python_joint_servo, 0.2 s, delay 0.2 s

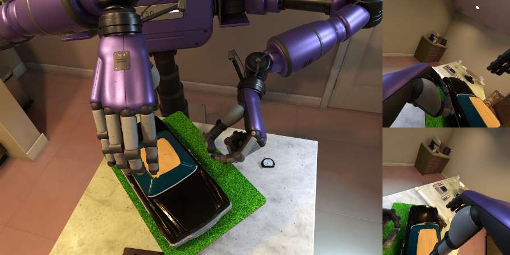R joints 118 6 -80 72 -105 94 -115, 832 56 403, 0 0 -100, 100 0 0, 168, tips 26 -18 216, 37 182 218, 7 183 219, -22 184 213, -49 181 180. L joints 107 63 -108 132 17 -47 161, 782 202 218, 46 -80 -39, -86 -50 2, 0, tips 29 -64 196, 32 -95 198, 11 -78 112, -17 -74 100, -38 -72 91. Torso joints 420. Camera 1324 197 971, -66 -6 -75, 2 100 -9
right.servo_j([2.058, 0.107, -1.395, 1.265, -1.841, 1.639, -2.014])
right.gripper.move(0.168)
right.move_thumb(0.026, -0.018, 0.216)
right.move_index(0.037, 0.182, 0.218)
right.move_middle(0.007, 0.183, 0.219)
right.move_ring(-0.022, 0.184, 0.213)
right.move_little(-0.049, 0.181, 0.180)
left.servo_j([1.864, 1.099, -1.883, 2.311, 0.299, -0.829, 2.810])
left.gripper.move(0.000)
left.move_thumb(0.029, -0.064, 0.196)
left.move_index(0.032, -0.095, 0.198)
left.move_middle(0.011, -0.078, 0.112)
left.move_ring(-0.017, -0.074, 0.100)
left.move_little(-0.038, -0.072, 0.091)
torso.move(0.420)

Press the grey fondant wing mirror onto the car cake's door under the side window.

right.servo_j([2.055, 0.109, -1.396, 1.269, -1.841, 1.639, -2.012])
left.servo_j([1.847, 1.093, -1.876, 2.306, 0.293, -0.833, 2.814])
left.move_thumb(0.029, -0.068, 0.195)
left.move_index(0.033, -0.091, 0.196)
left.move_middle(0.011, -0.077, 0.113)
left.move_ring(-0.018, -0.074, 0.100)
left.move_little(-0.037, -0.072, 0.091)
torso.move(0.421)
